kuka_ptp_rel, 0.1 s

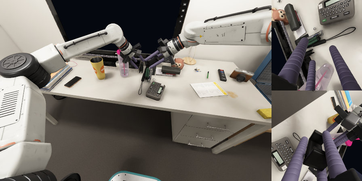R joints 138 14 30 79 39 -65 6, 681 28 277, 1 74 -67, -24 65 72, 41. L joints 106 39 83 80 -49 -72 -49, 765 106 215, 32 -47 -82, -87 19 -46, 58. Torso joints 589. Camera 136 16 599, 69 12 -72, 17 -99 0

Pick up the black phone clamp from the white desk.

R: PTP_REL {A1 0.36, A2 2.41, A3 -0.31, A4 0.51, A5 -1.42, A6 -1.29, A7 -3.42}
R: GRIP(31.8)
L: PTP_REL {A1 0.74, A2 -2.06, A3 -2.29, A4 -0.54, A5 -4.71, A6 2.40, A7 3.66}
